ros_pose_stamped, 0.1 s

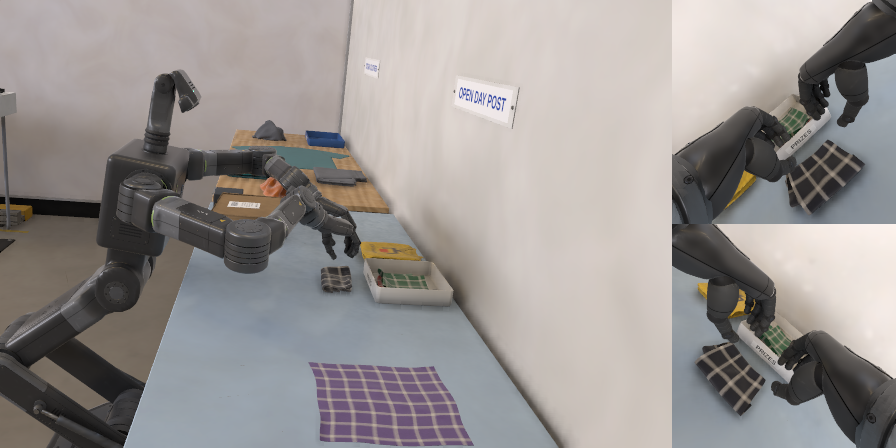R 563 -56 122, 23 19 -95, 91 31 28, 26, tips 15 26 125, 21 67 125, 4 67 125, -13 68 122, -27 70 109. L 568 35 128, 27 -21 -94, -90 30 -32, 26, tips 15 -26 124, 21 -68 125, 4 -67 125, -12 -68 122, -28 -70 109. Base. Camera 345 -1675 674, 12 95 -28, 99 -9 10
right_pose: {position: {x: 0.5630, y: -0.0560, z: 0.1215}, orientation: {x: 0.571, y: 0.807, z: 0.147, w: 0.037}}
right_gripper: {position: 0.0263}
right_thumb: {thumb_x: 0.0148, thumb_y: 0.0258, thumb_z: 0.1246}
right_index: {index_x: 0.0207, index_y: 0.0671, index_z: 0.1253}
right_middle: {middle_x: 0.0040, middle_y: 0.0670, middle_z: 0.1248}
right_ring: {ring_x: -0.0130, ring_y: 0.0675, ring_z: 0.1219}
right_little: {little_x: -0.0273, little_y: 0.0699, little_z: 0.1090}
left_pose: {position: {x: 0.5682, y: 0.0355, z: 0.1276}, orientation: {x: -0.570, y: 0.803, z: -0.165, w: 0.050}}
left_gripper: {position: 0.0259}
left_thumb: {thumb_x: 0.0150, thumb_y: -0.0265, thumb_z: 0.1239}
left_index: {index_x: 0.0207, index_y: -0.0677, index_z: 0.1254}
left_middle: {middle_x: 0.0036, middle_y: -0.0672, middle_z: 0.1248}
left_ring: {ring_x: -0.0125, ring_y: -0.0680, ring_z: 0.1217}
left_little: {little_x: -0.0279, little_y: -0.0697, little_z: 0.1094}
base: {forward: 0.0000, left: 0.0000, turn_left: 0.000}

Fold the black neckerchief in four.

right_pose: {position: {x: 0.5715, y: -0.0482, z: 0.1114}, orientation: {x: 0.572, y: 0.807, z: 0.145, w: 0.027}}
right_gripper: {position: 0.0266}
right_thumb: {thumb_x: 0.0149, thumb_y: 0.0254, thumb_z: 0.1247}
right_index: {index_x: 0.0207, index_y: 0.0675, index_z: 0.1253}
right_little: {little_x: -0.0272, little_y: 0.0701, little_z: 0.1090}
left_pose: {position: {x: 0.5745, y: 0.0421, z: 0.1164}, orientation: {x: -0.572, y: 0.804, z: -0.157, w: 0.040}}
left_gripper: {position: 0.0258}
left_thumb: {thumb_x: 0.0149, thumb_y: -0.0261, thumb_z: 0.1240}
left_index: {index_x: 0.0208, index_y: -0.0676, index_z: 0.1255}
left_middle: {middle_x: 0.0037, middle_y: -0.0672, middle_z: 0.1249}
left_ring: {ring_x: -0.0126, ring_y: -0.0679, ring_z: 0.1218}
left_little: {little_x: -0.0279, little_y: -0.0698, little_z: 0.1094}
